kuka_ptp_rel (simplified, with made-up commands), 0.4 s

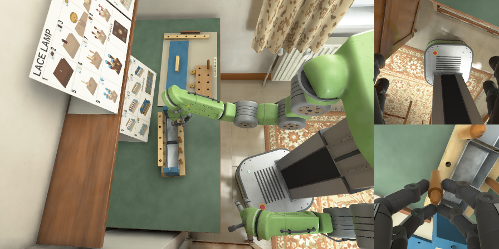R joints 25 1 56 58 117 151 82, 516 -394 121, 0 -1 -100, 99 17 0, 13, tips 18 -15 147, 18 14 148, -18 7 146, -18 -7 146. L joints -16 -56 96 79 104 165 -150, 374 119 176, 0 0 -100, 0 -100 0, 126, tips 18 74 147, 18 -74 147, -18 -74 147, -18 74 147. Torso joints 747. Base. Camera 513 39 1213, -2 -34 -94, -96 27 -8

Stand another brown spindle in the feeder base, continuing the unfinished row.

R: PTP_REL {A1 -1.70, A2 3.03, A3 -3.97, A4 0.56, A5 0.57, A6 -0.77, A7 7.61}
R: GRIP(0.0)
L: PTP_REL {A1 0.01, A2 -0.08, A3 0.01, A4 0.08, A5 0.00, A6 0.00, A7 -0.01}
